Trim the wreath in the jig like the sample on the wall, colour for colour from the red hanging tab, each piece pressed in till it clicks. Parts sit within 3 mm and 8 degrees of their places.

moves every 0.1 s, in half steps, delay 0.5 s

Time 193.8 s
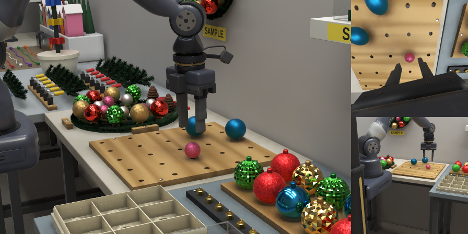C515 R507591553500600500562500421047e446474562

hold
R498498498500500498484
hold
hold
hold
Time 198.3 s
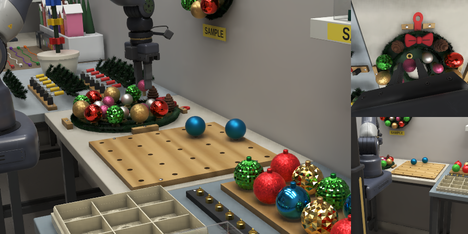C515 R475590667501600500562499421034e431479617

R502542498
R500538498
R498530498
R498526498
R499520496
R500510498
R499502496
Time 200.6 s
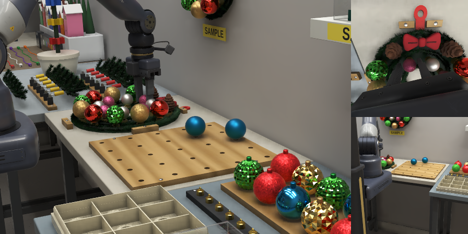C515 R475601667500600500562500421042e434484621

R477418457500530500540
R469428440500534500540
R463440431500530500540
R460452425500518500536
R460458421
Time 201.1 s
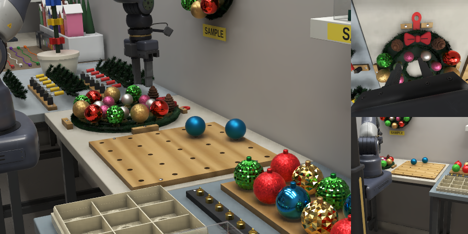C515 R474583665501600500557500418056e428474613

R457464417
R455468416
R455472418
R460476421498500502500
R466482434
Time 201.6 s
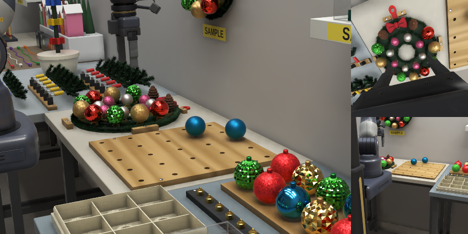C515 R466568649501600501539500408096e417463599

R474488451
R486494474
hold
hold
hold
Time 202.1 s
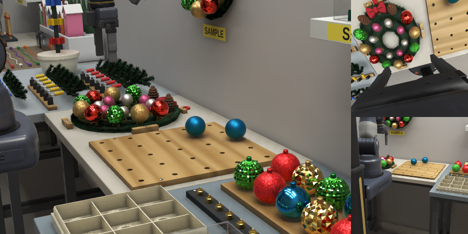C515 R453560625501600500539500408110e400455578

R500500498
hold
hold
hold
hold
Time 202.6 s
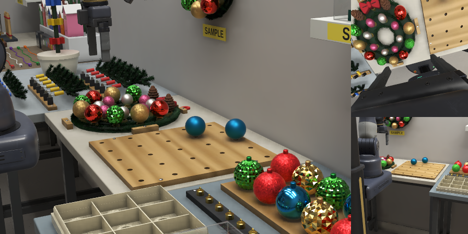C515 R451559622500600500539500408110e397454576

hold
hold
hold
hold
hold
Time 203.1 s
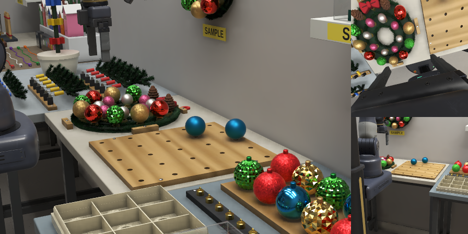C515 R451559622500600500539500408110e397454576

hold
hold
hold
hold
hold
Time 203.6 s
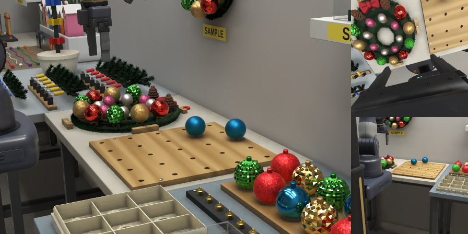C515 R451559622500600500539500408110e397454576

done
